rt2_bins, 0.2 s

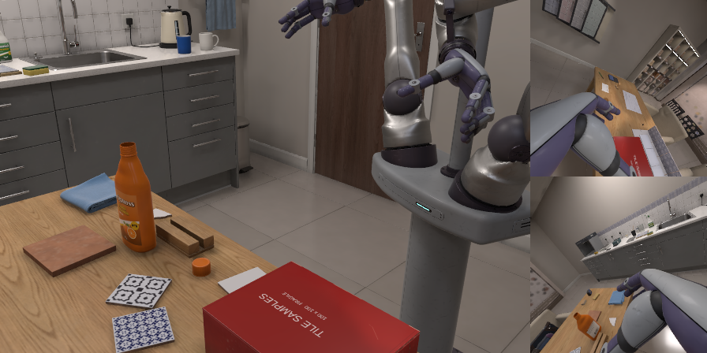R 356 -187 471, 73 48 -48, 50 -86 -9, 106, tips 16 -12 136, 28 115 137, 6 116 138, -18 116 134. L 359 342 382, 89 21 -41, 32 -92 22, 106, tips 17 12 136, 28 -115 137, 6 -116 138, -18 -116 134. Camera 906 998 589, -32 -87 -38, -94 35 -1

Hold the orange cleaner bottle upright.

0 128 128 128 128 128 128 0 128 128 128 128 128 128 128 128 128 128 128 128 128 128 128 128 128 128 0 128 128 128 128 128 128 128 128 128 128 128 128
